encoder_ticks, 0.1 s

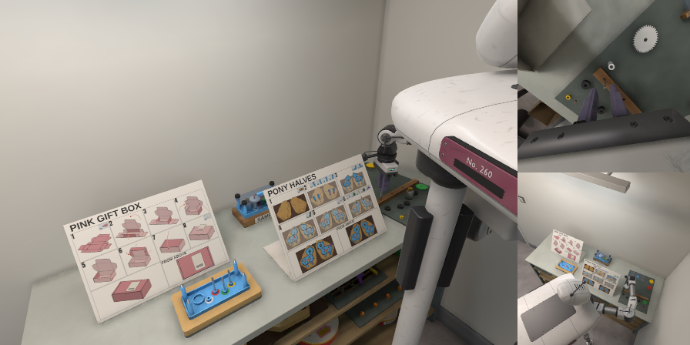R joints 57 101 -100 107 -82 78 -45, 725 -40 91, 0 0 -100, 100 4 0, 22. Torso joints 660. Base. Camera -270 436 730, 89 2 -46, -3 -100 -9
2694,3203,914,3260,1120,2933,1540,22,660,0,0,2048

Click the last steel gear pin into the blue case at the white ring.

2688,3187,894,3256,1101,2919,1543,22,660,0,0,2048
